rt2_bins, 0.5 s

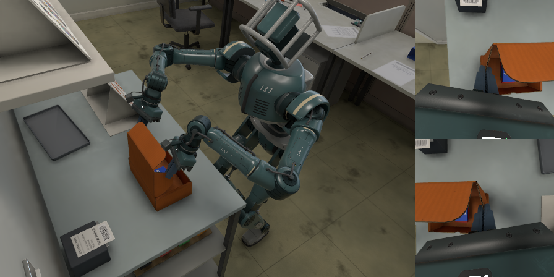R 567 -110 188, 45 9 -89, 22 -98 1, 2. L 565 123 188, 46 -10 -88, -24 -97 -1, 2. Base. Camera 854 702 983, -43 -57 -70, -83 55 7

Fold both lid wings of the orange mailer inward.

0 110 139 118 140 88 72 253 110 118 117 114 91 185 255 128 128 128
